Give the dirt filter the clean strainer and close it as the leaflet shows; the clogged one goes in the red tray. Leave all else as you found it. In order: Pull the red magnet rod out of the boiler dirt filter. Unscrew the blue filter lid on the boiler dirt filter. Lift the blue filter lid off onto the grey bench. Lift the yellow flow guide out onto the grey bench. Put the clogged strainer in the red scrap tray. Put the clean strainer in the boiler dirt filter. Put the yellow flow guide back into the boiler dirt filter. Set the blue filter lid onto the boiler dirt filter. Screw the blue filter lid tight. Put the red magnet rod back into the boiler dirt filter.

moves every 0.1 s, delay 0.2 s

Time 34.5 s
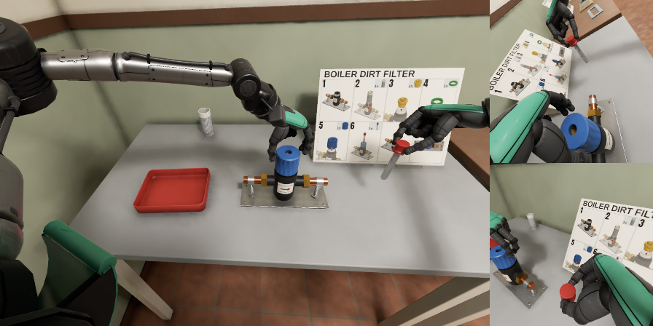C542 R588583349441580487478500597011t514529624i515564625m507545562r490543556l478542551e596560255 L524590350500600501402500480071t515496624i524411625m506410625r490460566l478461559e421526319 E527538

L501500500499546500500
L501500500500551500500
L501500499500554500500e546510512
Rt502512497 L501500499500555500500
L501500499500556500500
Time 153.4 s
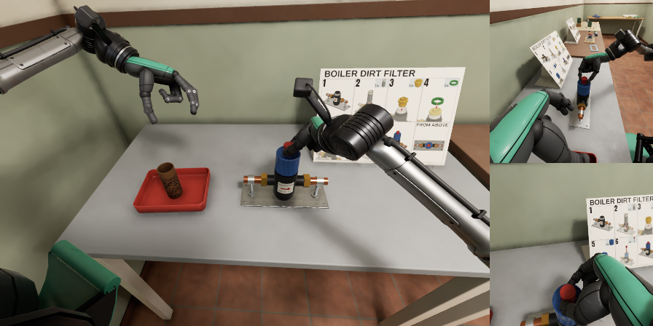C542 R524584352448579532551498586015t514525625i515566625m507545562r490543556l478542551e588577253 L458563357522582447408500461074t515498624i524409625m506408626r490460566l479461559e393538298 E527538

Rt501490500i500511500m500499506r500499504
Rt500493500m500500507r500498507l501498506
Rm500500506r500500504l501499503
Rm500500506r500500504
Rr500500502l500500502
R503496498r500500502
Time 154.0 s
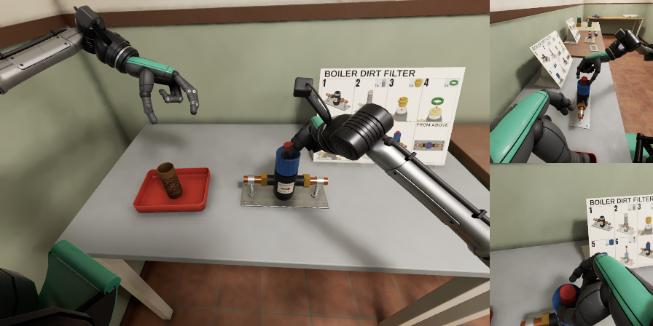C542 R524584352448579532551498586029t515516625i515577625m507544571r490541562l478540556e588577253 L458563357522582447408500461074t515498624i524409625m506408626r490460566l479461559e393538298 E527538

R508488494r500500502
R516478491l500500502
R525471488r500499501
R534468486r500499501e523486489
R541469486l501499501e526485485
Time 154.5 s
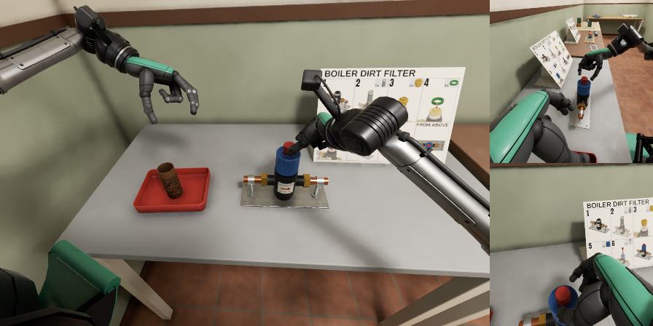C542 R529577349448579532551498586029t515516625i515577625m507544574r490541565l478540559e592574251 L458563357522582447408500461074t515498624i524409625m506408626r490460566l479461559e393538298 E527538

R543471487e524486483
R542472487
R536476489
R527482492
R516489496
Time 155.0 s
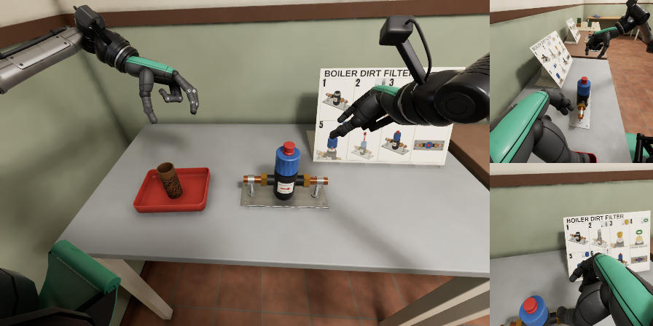C542 R550562342448579533551498586029t515516625i515577625m507544574r490540566l479539560e604567242 L458563357522582447408500461074t515498624i524409625m506408626r490460566l479461559e393538298 E527538

hold
R501499500
hold
R500500499
hold
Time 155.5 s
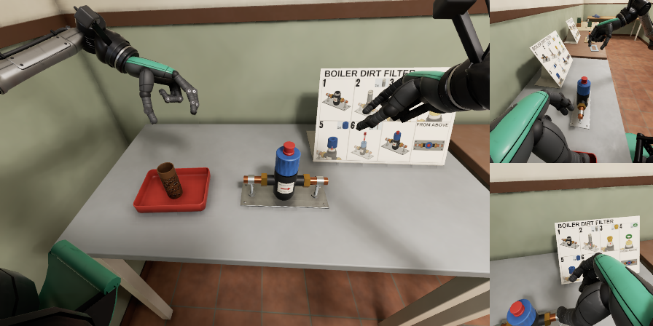C542 R556558341448579532551498586029t515516625i515577625m507544574r490540566l479539560e606566241 L458563357522582447408500461074t515498624i524409625m506408626r490460566l479461559e393538298 E527538

hold
hold
hold
hold
hold
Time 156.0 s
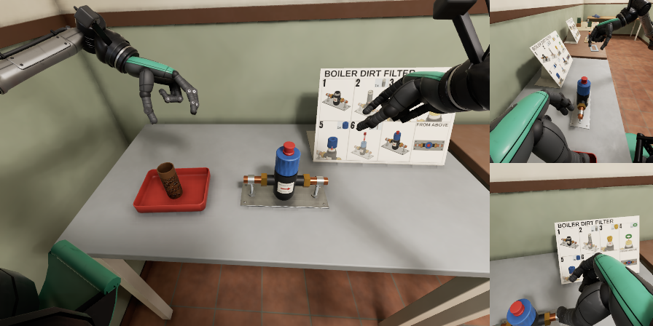C542 R556558340448579532551498586029t515516625i515577625m507544574r490540566l479539560e606566241 L458563357522582447408500461074t515498624i524409625m506408626r490460566l479461559e393538298 E527538

hold
hold
hold
hold
